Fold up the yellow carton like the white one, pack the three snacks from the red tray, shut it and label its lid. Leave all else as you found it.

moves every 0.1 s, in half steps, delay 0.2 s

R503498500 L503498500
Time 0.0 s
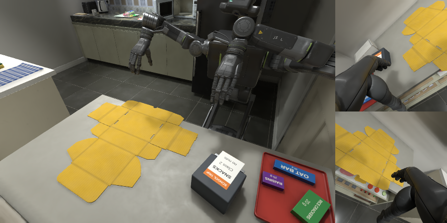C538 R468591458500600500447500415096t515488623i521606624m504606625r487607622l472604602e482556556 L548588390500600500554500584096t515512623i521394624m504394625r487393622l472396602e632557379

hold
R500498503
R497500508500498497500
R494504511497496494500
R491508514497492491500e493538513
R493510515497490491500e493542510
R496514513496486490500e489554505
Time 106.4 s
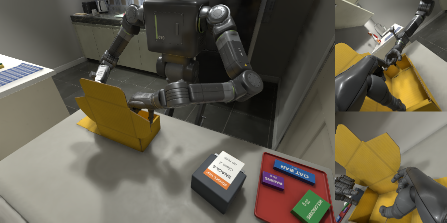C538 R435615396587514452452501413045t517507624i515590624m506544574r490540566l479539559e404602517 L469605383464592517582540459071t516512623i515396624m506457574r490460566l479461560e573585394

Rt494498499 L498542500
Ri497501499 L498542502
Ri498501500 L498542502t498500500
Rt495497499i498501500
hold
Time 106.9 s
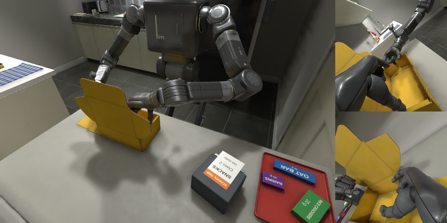C538 R435615396587514452452501413044t517508623i514590624m506544574r490540566l479539559e404602517 L468606383467593515583537459071t516513623i515396624m506457574r490460566l479461560e572584393

Rt495496500 L500540500
Rt495496500
Rt495495500i498501500 Lt497498500
R502510496t497498498i500497496 L502536500
R504498494t498503492i501491487 L504524500
R506484494t498510484i501489484 L504508498
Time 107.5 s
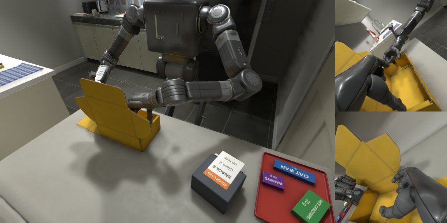C538 R435615396587514452452501413045t517506624i514590624m506544574r490540566l479539559e404602517 L468606383467593515584536459073t516514623i515396624m506457574r490460566l479461560e571584393

R498462498500498502500t499510485i501494490 L504494498t497498501
R488446503498494508500t499508497i500495500m500500499r500500499l500500499 L504476500505500510500
R479454509493486516500t501513497i502488496m500500497r500500497l501500497 L502458502504496506500
R477468513491480521500t500499499i500500499m500500501r500501500l501500500 L500452502500492500500t501501500
R475480511488476525500t500502497i500498498m501500500r500500499l501500500 L498470502499482490500t502501500
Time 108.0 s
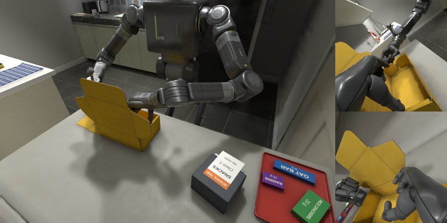C538 R434608396587516454453500412028t516517609i516578610m506544574r490540566l478539559e398597517 L469604382465592517583539460070t513511623i515396624m506457574r490460566l479461560e573584393

R477486509488476527500t500494498i499506500m500500502r500500502l500500502 L496492502499472484500t502501500
R480492507488476527500 L494506504499468482500
R479492509488476529500 L494510504497468482500
R481490509488476527500 L494512502497468480500
R481488509490478527500 L494512502497468480500
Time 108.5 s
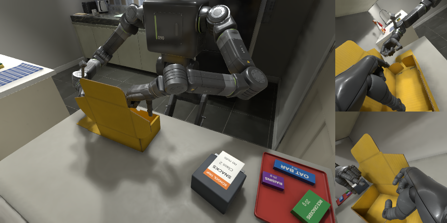C538 R428604399589533470474482405026t516519607i516575608m506544574r490540566l479539559e396594514 L468599383472595511592530476071t515512623i515396624m506457574r490460566l479461560e574580391

R481490509490478527500 L494512504497468480500
R481492509488476527500 L494514504497468480500
R481490509488476527500 L494518502497468480500
R481488509488476527500 L494528502497468482500
R483490511490476527500 L496550502499474486500e480510503
